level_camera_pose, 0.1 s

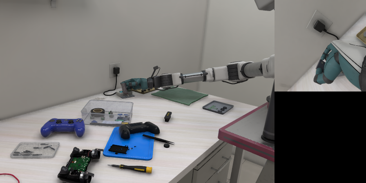R -64 353 1233, -80 5 -60, -57 22 79, 18, tips 17 24 107, 17 69 108, 6 45 63, -10 43 56. Camera 427, 1 30 95, 100 -4 0
R484588558420505440443522579018t500500500i500500500m500500500r500500500

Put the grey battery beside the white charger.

R484588558420507441443519580003t500505497i501493497
